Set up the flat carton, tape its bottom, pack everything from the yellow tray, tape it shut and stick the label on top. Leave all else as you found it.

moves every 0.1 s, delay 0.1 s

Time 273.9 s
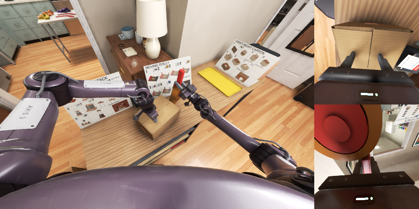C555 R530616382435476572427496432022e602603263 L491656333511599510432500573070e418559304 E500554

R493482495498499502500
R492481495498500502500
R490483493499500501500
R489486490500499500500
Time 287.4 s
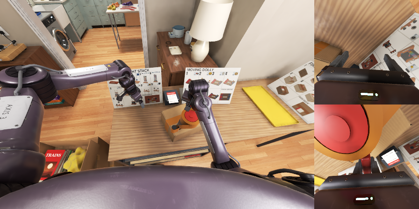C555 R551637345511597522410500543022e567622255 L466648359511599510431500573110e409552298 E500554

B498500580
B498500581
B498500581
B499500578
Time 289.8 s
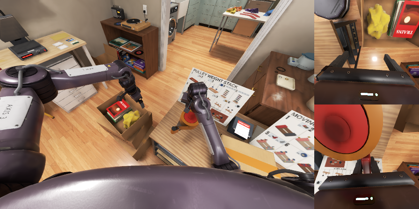C555 R551646345511597522410500543022e568623249 L466648359511599510431500573110e411552301 E500554

R500555499
R500555499
R500553499
R500548498
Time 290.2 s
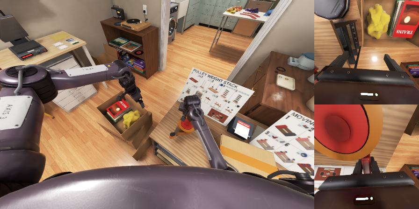C555 R552671346511597522410500543022e566624245 L466648359511599510431500573110e411552301 E500554

R500537498
R500525498
R499512498
hold
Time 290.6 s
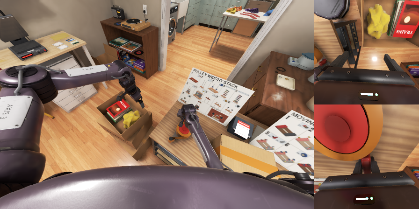C555 R552686345511597522410500543022e563625245 L466648359511599510431500573110e411552301 E500554

hold
hold
R501500499500500500518 L500484499500500500460
L500469499501502500460
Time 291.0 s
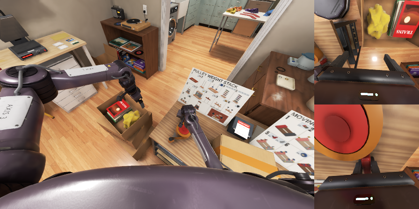C555 R552686346511597522410500543022e564625244 L466648359511599510431500573110e411551301 E500554

L498470501508513498460
R501498499 L497480503515524495500
R500488499 L495488505520529495460
R500474499 L494492506522531497460e469498477
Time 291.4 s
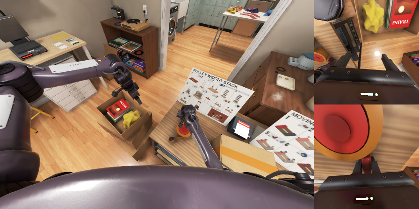C555 R552685346511597522410500543037e564625245 L465636361519596522451490587080e399548294 E500554

R501459498504500500500 L494493506524531499468e473499477
R504449495508500500500e512500488 L495493506526529500500
R506445491511500500500e515497481 L495494504527528502500
R508445488514500500500 L494494505528527504500
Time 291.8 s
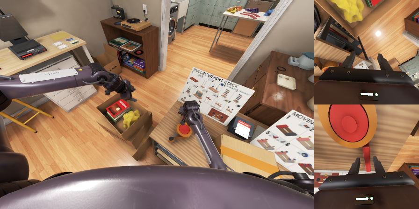C555 R553666344511595530410497543040e570624239 L463634364535583543493456590054e388547282 E500554

R510448484515500500500 L492496505529525506500
R511449483515500500500 L492494506530523507500
R510458485511500500500 L493494505526518507500
R508470489507501500500 L493496503520513505500
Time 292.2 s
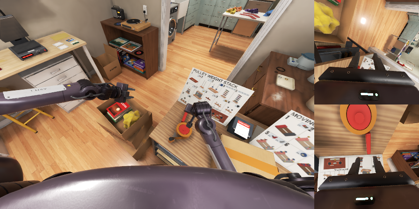C554 R557644338510586550410487541040e578622227 L459632367547564560527424560040e381551274 E500554

R504484495504501500500 L496498502511507503500
L499499500504502501500
hold
L501499499500500500500
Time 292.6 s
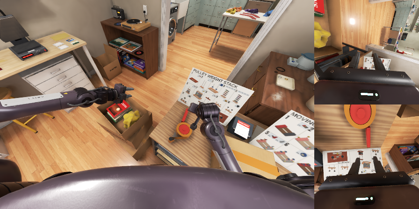C554 R558638336511584554410485541040e580621226 L458631368550557565535418545040e380552272 E500554

R501499498
B500500496
B500500488
B500499478
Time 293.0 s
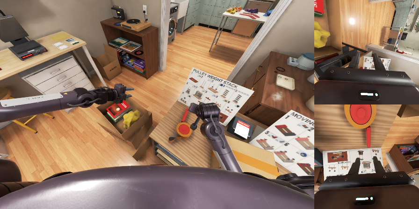C554 R558638336511584554410485541040e581621225 L458631368550557565535418545040e381552273 E500554

B500498470
B500498462
B500498454
B500498447
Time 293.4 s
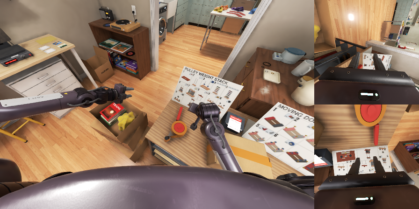C555 R558638336511584554410485541040e581621224 L458631368550557565535418545040e381552275 E500554

B500498441
B500498436
B500498431
B501497427
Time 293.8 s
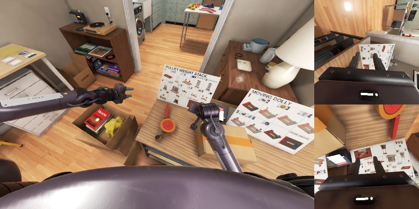C555 R558638336511584554410485541040e581621224 L458631368550557565535418545040e382552276 E500554

B501497423
B500497420
B500497420
B500497419
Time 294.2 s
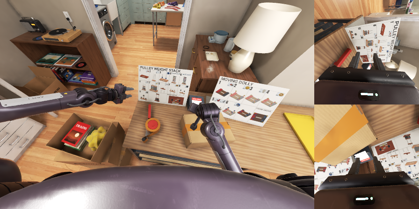C555 R558638336511584554410485541040e581621223 L458631368550557565535418546040e382552276 E500554

B500497420
B500497422
B500497425
B500497428
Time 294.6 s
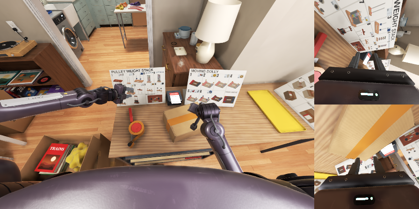C555 R558638336511584554410485541040e581621223 L458631368550557565535418545040e382552276 E500554

B500497432
B500497438
B500498445
B501498451
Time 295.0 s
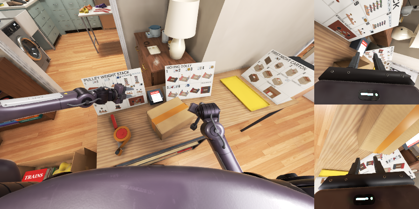C555 R558638336511584554410485541040e580621224 L458631368550557565535418546040e381552275 E500554

B501499457
B500499465
B500499474
L500499498 B500499483
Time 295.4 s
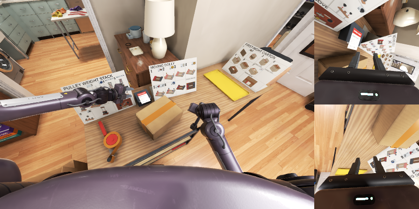C555 R558638336511584554410485541040e580621225 L458631368550557565535418546040e381552273 E500554

B500500492
hold
hold
R500500499 L500500499
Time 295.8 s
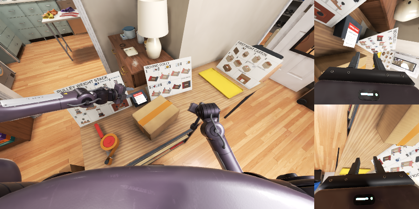C554 R558638336511584554410485541040e580621226 L458631368550557565535418545040e380552272 E500554

R501505499e499506502 L501505499e501506502
R501514499e498515502 L501513499e501514502
R501521499e498521501 L501520499e501521502
R500523499e498522500 L501523499e502523502
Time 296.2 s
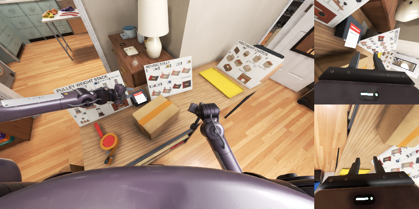C554 R558639336511584554410485541040e580623226 L457632368550557565535418546040e380554273 E500554

R500523499e499521500 L500523499e502522502
R501520499e499521502 L500519499e501521502
R501513499e499520504 L501512499e500517500
Re499511504
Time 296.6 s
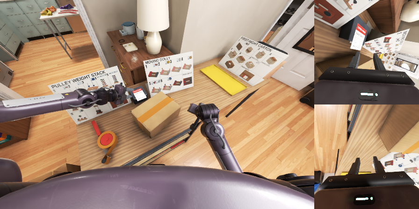C555 R558639336511584554410485541040e580622226 L458632368550557565535418546040e380553273 E500554

hold
hold
hold
hold
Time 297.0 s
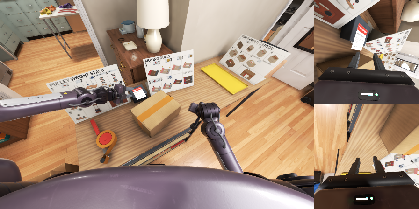C554 R558638336511584554410485541040e580621226 L458631368550557565535418545040e380552273 E500554

L497517495
L494534493
L498539497
L503535502500499500500
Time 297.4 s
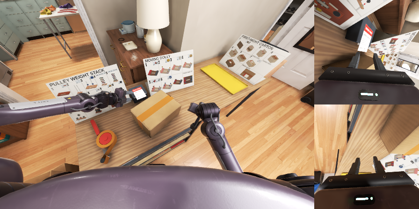C554 R558638336511584554410485541040e580621226 L456642367550557565535418546040e382557275 E500554

R501500499 L503521502
L501506500
L500499499
hold
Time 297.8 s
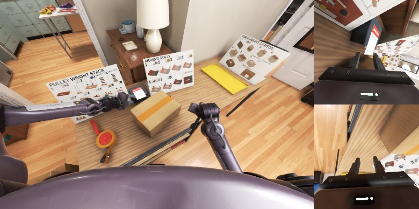C555 R558638336511584554410485541040e580621226 L457648367550557565535418546040e384560277 E500554

hold
hold
L502499500
hold
hold
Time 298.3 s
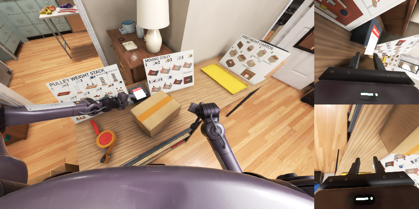C555 R558638336511584554410485541040e580621226 L457648368550557565535418546040e384560277 E500554

hold
L506502500
L512506503501499500500e510505512
L517511509e516507518
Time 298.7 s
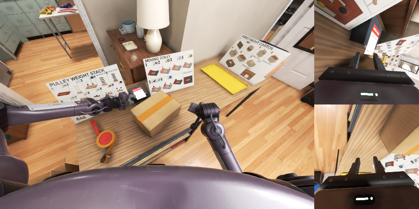C554 R558638336511584554410485541040e580621226 L460650368549557565534418546040e386561280 E500554

L518514514500499501500
L515513513
L510510510
L505505505
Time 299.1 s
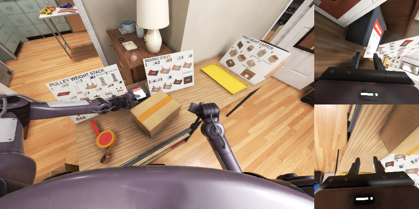C555 R558638336511584554410485541040e580621225 L466656374548558566535418546040e393565286 E500554

L502500501
hold
hold
R500500499500500500460 L500499499500500500460
hold
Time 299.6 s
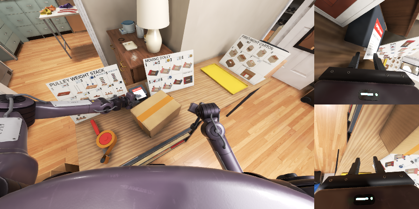C555 R558638336511584554410485541040e580621226 L466656375548558566534418546040e393566287 E500554

hold
hold
hold
hold
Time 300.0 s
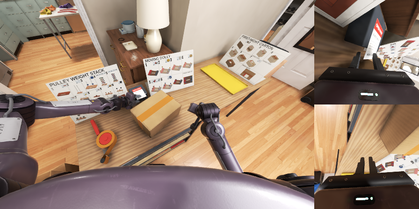C555 R558638336511584554410485541000e580621226 L466656375548558566534418546022e393566287 E500554

hold
L498507500499499501500
L499508500
hold
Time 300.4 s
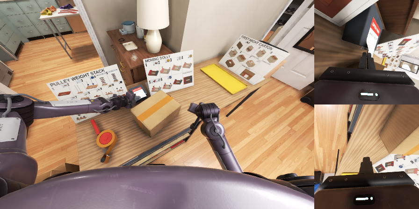C554 R558638337511584554410485541000e580622227 L466654376550556567534417544003e393565287 E500554

L499509500
hold
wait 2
L499508500
L498500499
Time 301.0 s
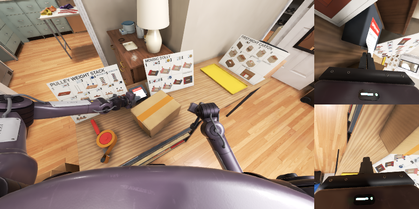C554 R558638337511584554410485541000e580622227 L466653376550555567535416543002e393565287 E500554

L497491497
L496480495
L495466493
L496457491e486478488
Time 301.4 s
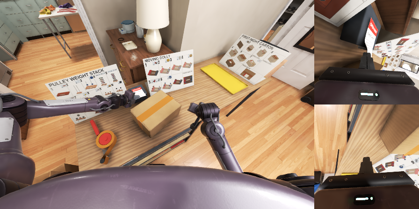C555 R558638336511584554410485541000e580621225 L465647373549557566535418545000e388560282 E500554

R499497500501499499500 L496458492e487479487
R492492510504491496500 L499472495500502500500e492488491
R482485519507483491500 L502488497500504499500e498495498
R472478526510475486500 L503495498500505499500
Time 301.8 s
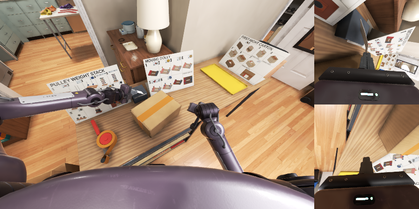C554 R555636339509581558406488532000e583621230 L464633371550557565535418545000e384554279 E500554

R466472531513470482500 L502494498500505499500
R462470530515469481500 L502494497500505499500
R461470526516469480500 L502495496500505499500
R461470523516469479500e516487532 L504496495500507499500
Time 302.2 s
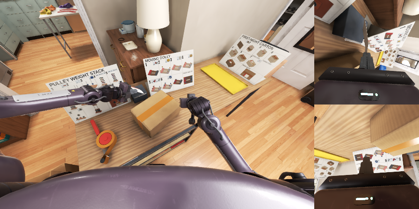C555 R540624352500566575402513489000e593616244 L465631370556556561537417542000e383553277 E500554

R461471520516469478500e512486531 L505496494500509499500
R460474517517470477500e512484531 L505496493501511498500
R460476514517471477500e511483531 L504497493501511498500
R461477510517472477500e508483528 L505497493500511498500
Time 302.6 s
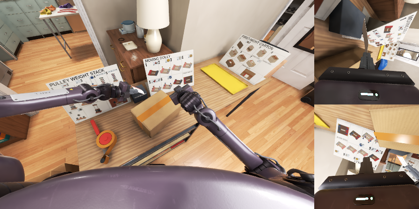C555 R523612361483548586426551456000e599609258 L467629368565554553541416536000e383552277 E500554

R465480507517474478500 L505496493500510498500
R479489503511484486500 L503497495500506499500
R493495499504494496500
R499498498
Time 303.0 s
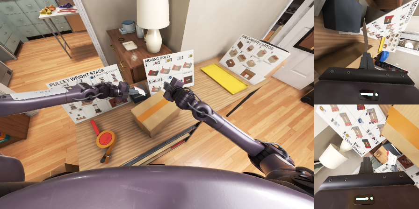C555 R511606363468538587457576451000e601604264 L468629366572553545543415532000e384552277 E500554

hold
R498499500501498498500 L501499499500501500500
R486494501508489489500 L502498497501505499500
R473489502515479480500 L504497494501509498500
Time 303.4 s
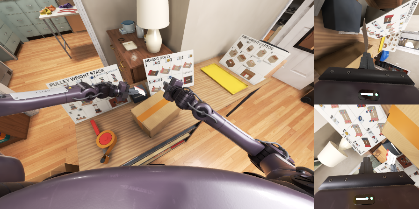C555 R509605364466537586462578451000e601603266 L468628366573553544543415531000e384552278 E500554

R469488501518475476500 L505497493500511498500
R470490498519474475500 L504497493500511498500
R473493496519474475500 L504497493501511498500
R476496495519474475500 L505497493501511498500
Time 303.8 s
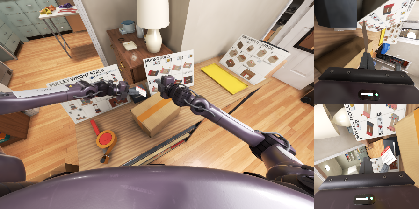C555 R496601364446530579510595470000e602596274 L470627363580550532545414523000e385552280 E500554

R479499494519474476500 L504496493500511498500
R482501494519475476500 L504497493500511498500
R485503493519475476500 L504497493501511498500
R487504492519474476500 L504497493501511498500
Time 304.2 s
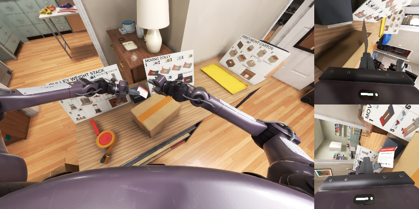C555 R487601362430532564549586510000e602588281 L472626360586547518545412515000e388552283 E500554

R491505493520473477500 L504496493500511498500
R494506493520473477500 L504496492500511497500
R498507492519473477500 L504497492501511497500
R501507492518473478500 L503497493501511498500
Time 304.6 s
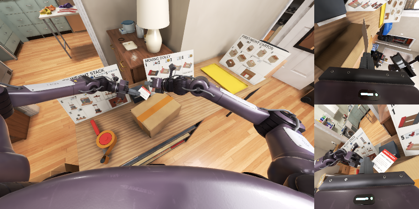C555 R483604359421543544562555556000e601579288 L473625358590544503543410506000e391553286 E500554

R503507492518472478500 L504496493501511498500
R505507493518471478500 L504496493501511498500
R508507494518471478500 L504496492500511497500
R509507494517470479500 L504496492500511497500
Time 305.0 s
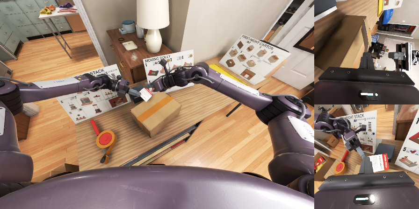C555 R484608356423560525541516590000e598567295 L474624355591541488541409498000e395553290 E500554

R511506495516470479500 L503496493501510498500
R512505497516470478500 L503496493501510498500
R513505498516470477500 L503496494500509498500
R513505500515471477500 L503497494500507498500
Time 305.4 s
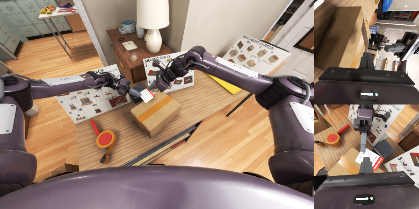C555 R489611355439578510496485599000e589554302 L476623352589537474536407491000e400554294 E500554

R513505502514471476500 L504497494501506499500
R513505503514472476500 L503497495500505499500
R510505503512477479500 L503496495500505498500
R507505503509483483500e472478504 L503497495500506498500
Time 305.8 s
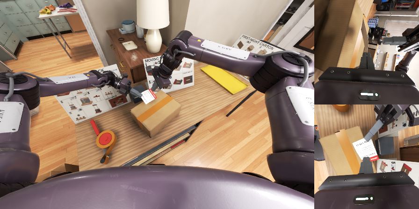C555 R495613356466594508448474582000e576541306 L477622351587535467533406488000e403554296 E500554

R504502501505490491500e481485502
L502499498
R502500499
R502499499500501500500
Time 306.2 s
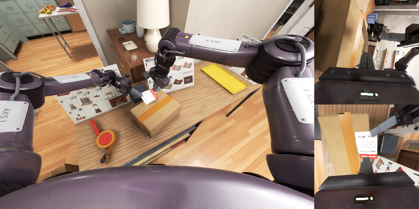C555 R496614357476597510436476573000e572536306 L478621350586534463531406487000e404554296 E500554

R501499499
hold
R500499498 L500499498
hold
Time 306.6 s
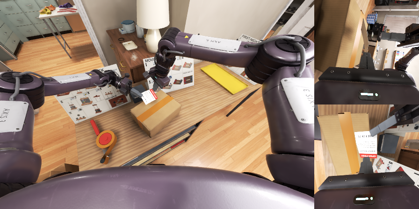C555 R496614357476597510436477573000e572536306 L477621350586534463531406487000e404554296 E500554

R501499498
L502499498
hold
hold
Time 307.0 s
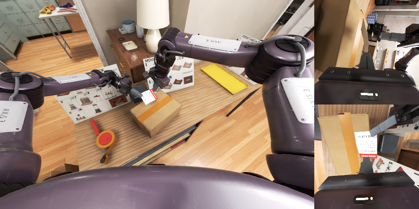C555 R496614357476597510436477573000e572536306 L477621349586534463531406487000e404554296 E500554

R501507499 L500505499
R501516499 L500512499
R501525499 L501520499501500500500
R501530499500499500500 L501524500
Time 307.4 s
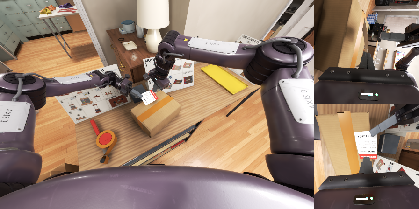C555 R496619357476597510436477573000e572540307 L477625350586534463531406487000e406557297 E500554

R501532499 L501525499500499501500
R500532499 L501523499
R501530498 L501518499
R501526498 L501512499
